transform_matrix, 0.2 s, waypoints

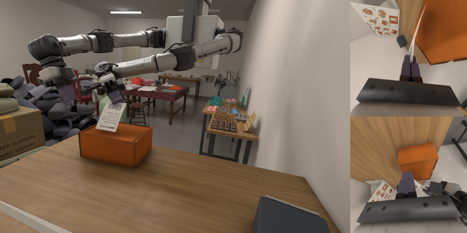R 694 -191 199, -8 41 -91, -98 -20 -1, 0. L 606 -52 195, 45 75 -48, -62 -12 -77, 0. Base. Camera 1099 397 351, -88 -38 -30, -42 90 8
right matrix: 0.184 -0.980 -0.078 0.694 -0.892 -0.199 0.406 -0.191 -0.413 -0.005 -0.911 0.199; gripper: 0.000
left matrix: 0.639 -0.622 0.452 0.606 -0.650 -0.122 0.750 -0.052 -0.412 -0.773 -0.482 0.195; gripper: 0.000
base: 0.000 0.000 0.000

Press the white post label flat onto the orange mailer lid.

right matrix: 0.202 -0.979 0.017 0.691 -0.930 -0.187 0.318 -0.150 -0.308 -0.080 -0.948 0.187
left matrix: 0.633 -0.634 0.445 0.600 -0.650 -0.123 0.750 -0.054 -0.421 -0.763 -0.491 0.176
